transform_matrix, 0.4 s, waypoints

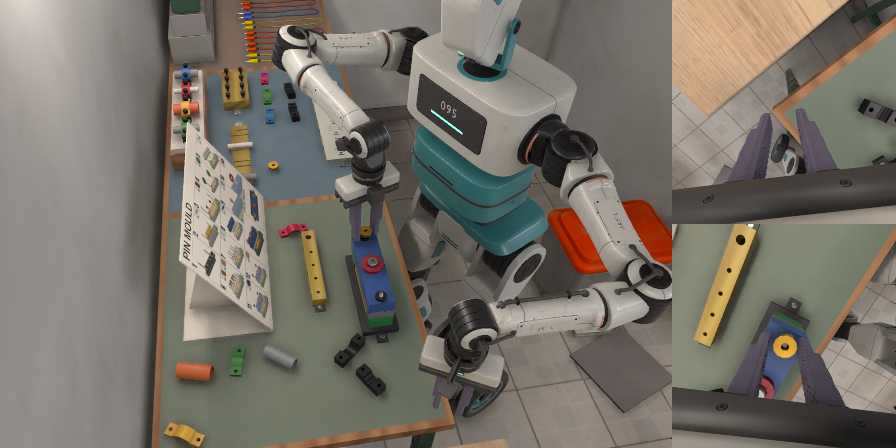R 362 7 123, 0 0 -100, -99 11 0, 36. L 472 414 88, 0 0 -100, 57 -82 0, 31. Base. Camera 933 717 1110, -39 -56 -73, -82 57 0
right matrix: -0.113 -0.994 0.000 0.362 -0.994 0.113 0.001 0.007 -0.001 0.000 -1.000 0.123; gripper: 0.036
left matrix: 0.820 0.572 0.001 0.472 0.572 -0.820 -0.002 0.414 -0.001 0.003 -1.000 0.088; gripper: 0.031
base: 0.000 0.000 0.000

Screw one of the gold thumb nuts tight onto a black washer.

right matrix: 0.663 -0.749 0.000 0.362 -0.749 -0.663 0.002 0.008 -0.002 -0.001 -1.000 0.123
left matrix: 0.820 0.572 0.000 0.472 0.572 -0.820 -0.003 0.414 -0.002 0.002 -1.000 0.088
